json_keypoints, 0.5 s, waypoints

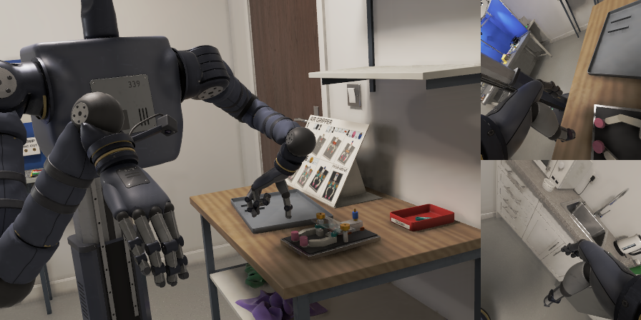R 469 -133 262, 0 0 -100, 100 0 0, 96, tips 15 -12 123, 21 106 124, 4 106 125, -13 107 122, -28 104 102. L 84 385 112, 0 0 -100, 91 41 0, 80, tips 15 1 124, 23 -94 125, 7 -95 125, -10 -40 66, -22 -39 59. Base. Camera 1059 -403 524, -79 57 -20, 60 80 -9
{"right": {"points": [469.2, -133.3, 382.2, 411.1, -133.3, 262.2, 527.1, -133.3, 262.2], "thumb": [15.0, -11.9, 123.1], "index": [21.1, 105.6, 124.2], "middle": [4.0, 106.2, 125.3], "ring": [-12.5, 106.7, 121.6], "little": [-28.1, 104.3, 102.2]}, "left": {"points": [83.8, 384.8, 232.4, 130.0, 405.7, 112.6, 38.6, 364.3, 112.2], "thumb": [14.7, 1.0, 124.1], "index": [23.3, -93.8, 124.9], "middle": [6.7, -94.6, 125.0], "ring": [-9.8, -40.4, 66.3], "little": [-21.5, -38.7, 59.5]}, "base": [0.0, 0.0, 0.000]}

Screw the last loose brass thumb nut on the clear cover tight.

{"done": true}
